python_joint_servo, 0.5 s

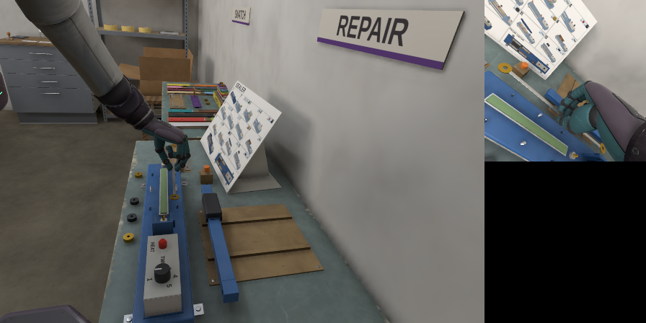R joints 36 70 52 120 36 -54 -72, 511 65 144, 7 -9 -99, 100 7 7, 3, tips 15 37 124, 23 56 125, 6 55 126, -10 41 63, -21 39 57. Torso joints 848. Base. Camera 497 -621 511, 25 86 -45, 97 -24 8
arm.servo_j([0.626, 1.230, 0.900, 2.100, 0.625, -0.940, -1.261])
arm.gripper.move(0.003)
arm.move_thumb(0.015, 0.037, 0.124)
arm.move_index(0.023, 0.056, 0.125)
arm.move_middle(0.006, 0.055, 0.126)
arm.move_ring(-0.010, 0.041, 0.063)
arm.move_little(-0.021, 0.039, 0.057)
torso.move(0.848)
base.move(0.000, 0.000, 0.000)

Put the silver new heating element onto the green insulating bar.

arm.servo_j([0.554, 1.373, 0.834, 2.106, 0.496, -1.069, -1.172])
arm.gripper.move(0.000)
arm.move_thumb(0.015, 0.042, 0.123)
arm.move_index(0.024, 0.055, 0.125)
arm.move_middle(0.006, 0.052, 0.125)
torso.move(0.847)
